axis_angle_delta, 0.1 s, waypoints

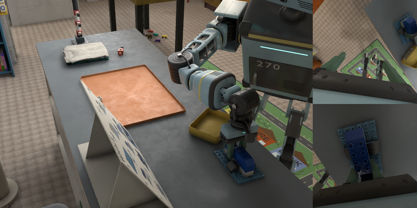R 552 -44 30, 0 1 -100, 74 -67 0, 31. L 428 204 235, 0 0 -100, 0 -100 0, 110. Base. Camera 1421 111 780, -74 -39 -55, -46 89 0

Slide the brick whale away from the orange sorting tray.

right position: 0.0 2.7 0.0; rotation: -0.34 0.08 -0.94 0.6; gripper: 0.0
left position: 0.0 0.0 0.0
base: 0.0 0.0 0.0
